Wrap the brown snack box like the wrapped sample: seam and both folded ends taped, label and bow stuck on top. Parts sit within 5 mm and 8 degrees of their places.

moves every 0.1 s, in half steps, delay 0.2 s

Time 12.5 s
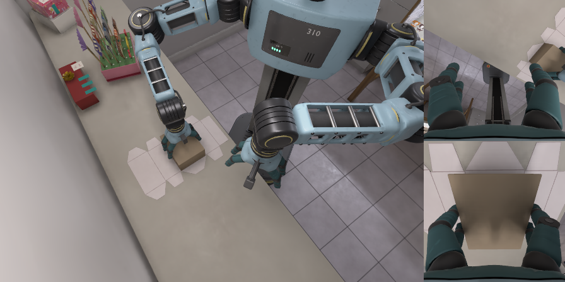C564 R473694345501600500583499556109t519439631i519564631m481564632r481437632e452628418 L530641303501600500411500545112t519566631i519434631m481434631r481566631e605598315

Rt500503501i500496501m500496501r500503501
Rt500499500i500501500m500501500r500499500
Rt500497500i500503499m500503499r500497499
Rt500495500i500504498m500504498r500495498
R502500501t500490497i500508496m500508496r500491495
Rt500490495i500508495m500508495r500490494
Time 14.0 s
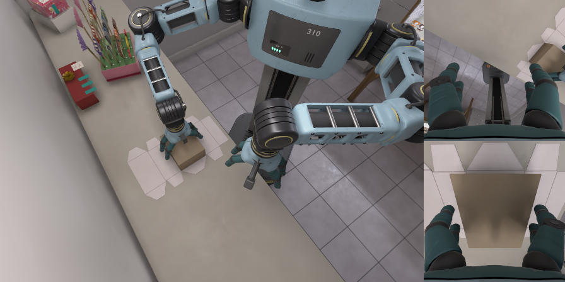C564 R473692345500600500583500556112t519427627i519572627m481572628r481428628e452627418 L530641303501600500411500545112t519566631i519434631m481434631r481566631e605598315

hold
R502488501
hold
hold
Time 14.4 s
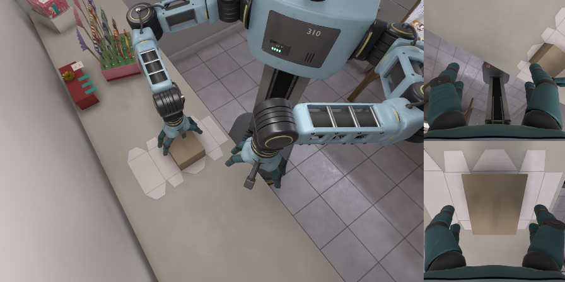C564 R473684345500600500583500556112t519427627i519572627m481572628r481428628e451625419 L530641303501600500411500545112t519566631i519434631m481434631r481566631e605598315

hold
R504516501
R504534501
R504548501
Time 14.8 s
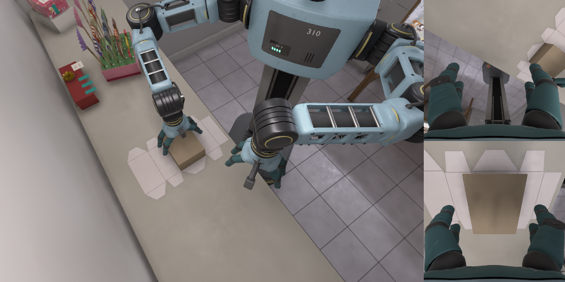C564 R473683345501600500583499556112t519427627i519572627m481572628r481428628e451625419 L530641303501600500411500545112t519566631i519434631m481434631r481566631e605598315

R504552499500502500500
R504546499
R504536501e502506492
R501522502
